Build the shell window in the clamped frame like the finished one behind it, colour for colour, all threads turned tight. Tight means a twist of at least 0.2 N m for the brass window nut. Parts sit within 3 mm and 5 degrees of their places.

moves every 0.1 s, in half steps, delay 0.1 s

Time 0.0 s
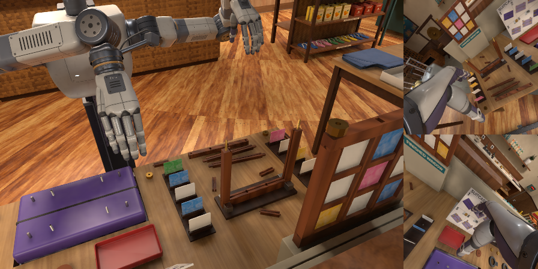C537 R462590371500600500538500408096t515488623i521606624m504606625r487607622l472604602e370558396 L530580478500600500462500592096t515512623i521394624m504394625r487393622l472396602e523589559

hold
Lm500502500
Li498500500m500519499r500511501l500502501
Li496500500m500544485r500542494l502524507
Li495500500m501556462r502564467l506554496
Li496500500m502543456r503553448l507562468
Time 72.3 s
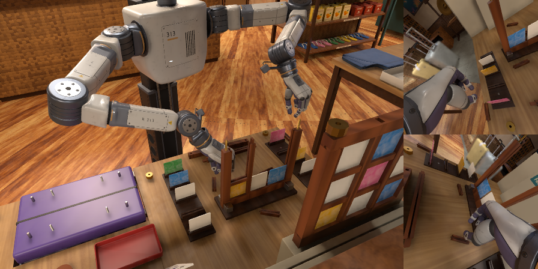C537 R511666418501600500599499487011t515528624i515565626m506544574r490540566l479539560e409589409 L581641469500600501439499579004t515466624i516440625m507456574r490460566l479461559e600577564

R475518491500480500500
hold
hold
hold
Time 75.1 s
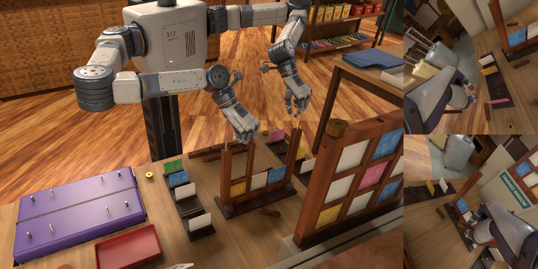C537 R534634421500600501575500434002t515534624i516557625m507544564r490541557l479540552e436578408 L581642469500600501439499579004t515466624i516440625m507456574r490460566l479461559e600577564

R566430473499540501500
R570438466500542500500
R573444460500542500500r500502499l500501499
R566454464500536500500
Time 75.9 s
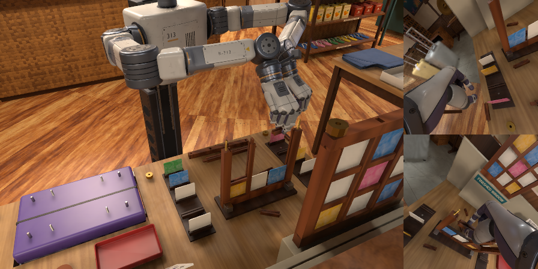C537 R555616411500600501540501408003t515534624i516557625m507545563r490543556l478542550e463570417 L581641469500600501439499579004t515466624i516440625m507456574r490460566l479461559e600577564

hold
R503502500
hold
hold
R499500499499504499500
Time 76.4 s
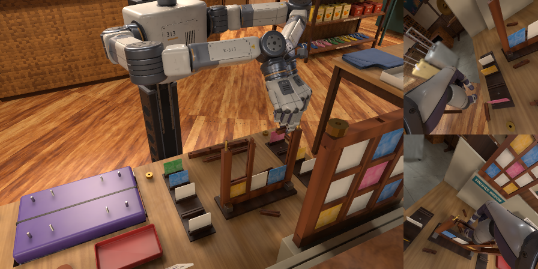C537 R556615410500600500538500407003t515534624i516557625m507545563r490543556l478542550e464568418 L581641469500600501439499579004t515466624i516440625m507456574r490460566l479461559e600577563

R500500497499506499500
R501502499
R501506499
R500514500
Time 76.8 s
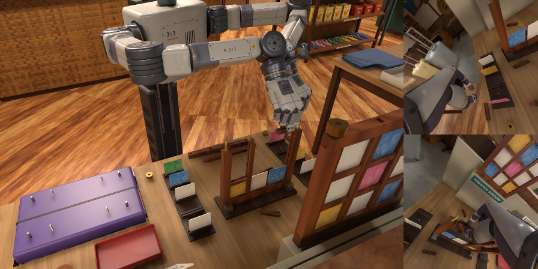C537 R557615410500600499535499407003t515534624i516557625m507545563r490543556l478542550e465569418 L581641469500600501439499579004t515466624i516440625m507456574r490460566l479461559e600577563

R500524500
R500548500
R500574500
R500596500e499546496
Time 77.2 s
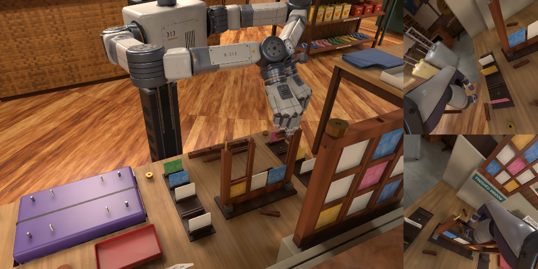C537 R557622410500600499536499407003t515534624i516557625m507545563r490543556l478542550e465573417 L581641469500600501439499579004t515466624i516440625m507456574r490460566l479461559e600577563

R500604500e504548499
R500608500e506548500
R500602500
R501578501
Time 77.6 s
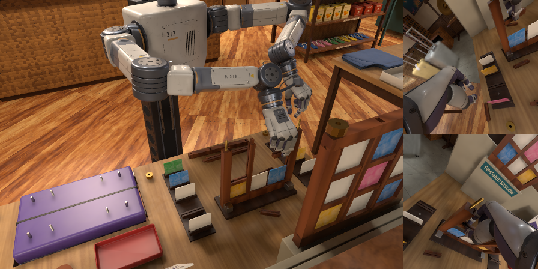C537 R556642409500600499536499407003t515534624i516557625m507545563r490543556l478542550e466583417 L581641469500600501439499579004t515466624i516440625m507456574r490460566l479461559e600577564

R501548501
R501522501
R501512501
hold
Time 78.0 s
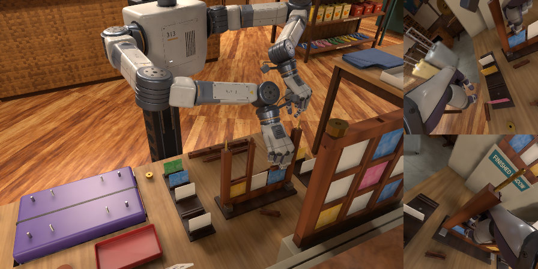C537 R557651410500600499536499407003t515534624i516557625m507545563r490543556l478542550e467587418 L581641469500600501439499579004t515466624i516440625m507456574r490460566l479461559e600577564

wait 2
Rt501507498i501494498
Rt499500500i500499500
Rt500498500i500502500
Rt500496500i499503500
Ri500503500
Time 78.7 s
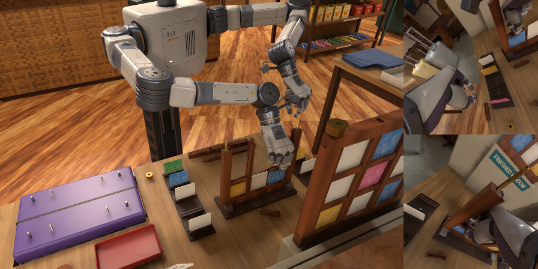C537 R557651410500600499536499407006t515531624i516559625m507545563r490543556l478542550e467587418 L581641469500600501439499579004t515466624i516440625m507456574r490460566l479461559e600577564

hold
Rt501500500i499503500m500498503r500498504l500499503
Rt500500501i499503500m500499503r500499504
R500488500m500499507r500498507l501498506 L489514483500502500500t500506500i499494500
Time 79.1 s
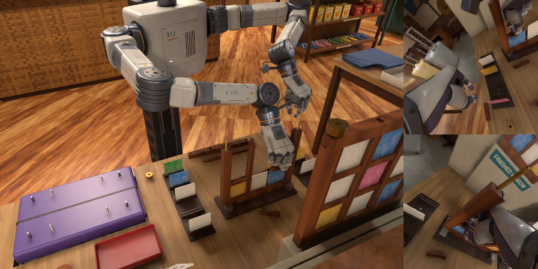C537 R557651410500600499536499407009t515530624i515563625m507544565r490542558l478541553e467587418 L581641469500600501439499579004t515466624i516440625m507456574r490460566l479461559e600577564

R500466500r500500504l501499503 L468536450500506500500
R492448480500494500500r500500504 L449558421500508500500
R477442444501482499500m500500502r500500502l500500502 L440566408500510500500i500498500
R462446412501474499500m500500502r500500502e430470468 L440566408500510500500e480532386
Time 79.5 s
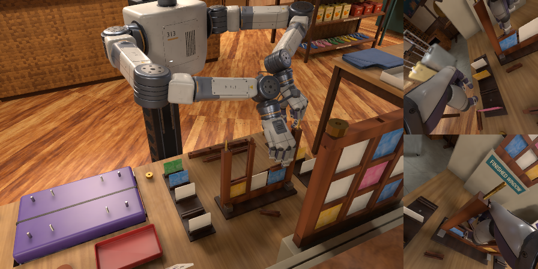C537 R555643406500600499540499408010t515529625i515564626m507544570r490541563l479540556e463583416 L574651457500600501443499582012t515472624i515435625m507456574r490460566l479461559e599581547

R455450399500470500500r500500502e420472469 L439564411499510499500e474534395
R447460404500468500500m499500502r500500502l500500502e420478472 L441564413499510499500e465536395
R434468411500468500500m499500502r500499501e411488474 L442566414499510501500e459546403
R419478422500468500500r500499501e400494477 L449556424499508501500e461538419
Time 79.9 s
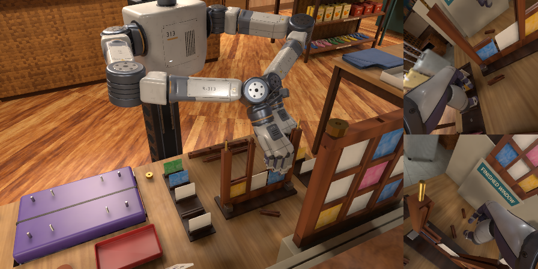C537 R545635387501600500558499419009t515529625i515564626m506543573r490541566l478540559e447579410 L562663439500600501449499586012t515472624i515435625m507456574r490460566l479461559e593588527

R405488433500468500500m500500502e396502481 L461540446500506500500
R396498444500468500500e388506488 L478522468499504499500
R391506453500468500500e387508495 L492508486
R390518461501468501500
